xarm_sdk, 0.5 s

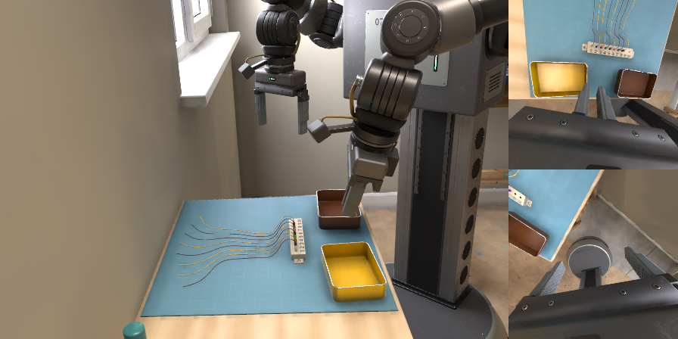R 433 -151 946, 0 0 -100, 0 -100 0, 110. L 609 146 905, -1 -29 -96, -81 -56 18, 14. Camera 1201 529 1265, -65 -66 -38, -69 72 -6
right.set_servo_cartesian([433.0, -151.0, 946.2, -179.9, 0.1, -0.1])
right.set_gripper_position(850)
left.set_servo_cartesian([608.7, 145.9, 905.4, 169.4, -13.5, -53.0])
left.set_gripper_position(108)

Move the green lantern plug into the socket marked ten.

right.set_servo_cartesian([432.8, -151.0, 946.1, -179.9, 0.0, -0.1])
left.set_servo_cartesian([617.5, 106.9, 895.8, 169.4, -20.6, -74.0])
